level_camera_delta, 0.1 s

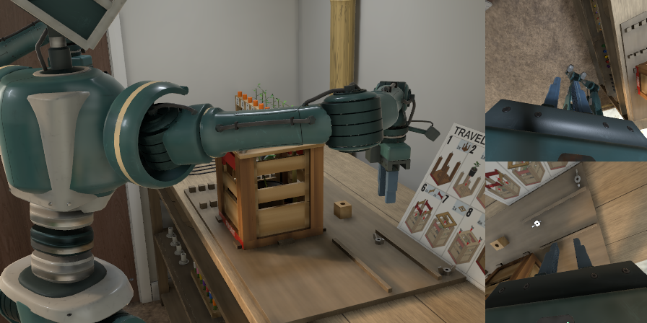R 285 454 1049, 0 100 0, 12 0 -99, 29. L -470 310 1442, 0 100 -1, 94 0 -34, 22. Base. Camera 638, -1 33 94, 100 4 0

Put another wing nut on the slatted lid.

R544537483501500499500 L500500500 B500500500
